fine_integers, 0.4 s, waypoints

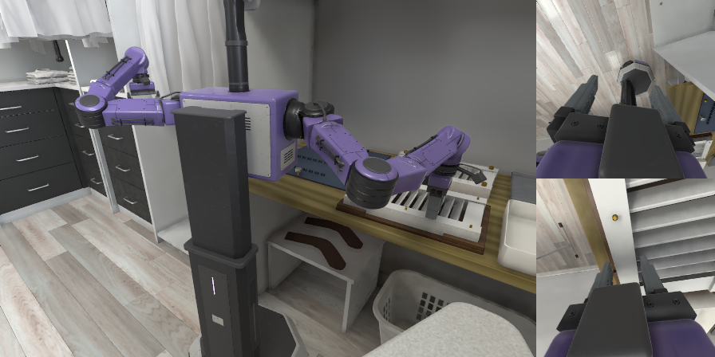R 164 -589 76, 0 0 -100, 98 -18 0, 50. L 147 535 290, 0 0 -100, 77 -64 0, 94. Base. Camera -744 -513 528, 81 43 -40, 46 -89 -2
16365,-58936,7597,24085,20153,54,5042,14715,53516,28972,-28415,-13397,53,9400,0,0,0

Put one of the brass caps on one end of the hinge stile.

16966,-58436,8437,24300,19911,44,5042,14721,53524,28968,-28419,-13399,54,9400,-1,0,-3
